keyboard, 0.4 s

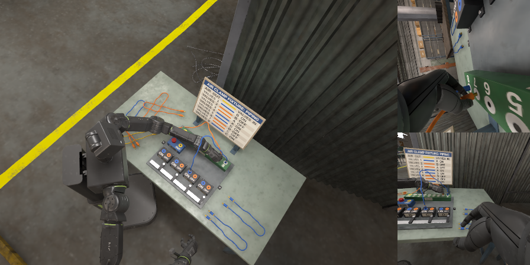R 73 1371 52, -26 82 51, 89 0 45, 14, tips 12 20 105, 13 58 105, 5 36 63, -9 34 56, -18 33 50. L 299 1579 559, 72 64 28, -37 0 93, 2, tips 15 -31 104, 13 -52 106, 6 -38 52, -8 -36 46, -18 -36 43. Base. Camera 1652, 9 90 42, 100 -10 0

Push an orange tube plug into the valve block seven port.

R> x1 L> f4 s3 i6 j3 x1
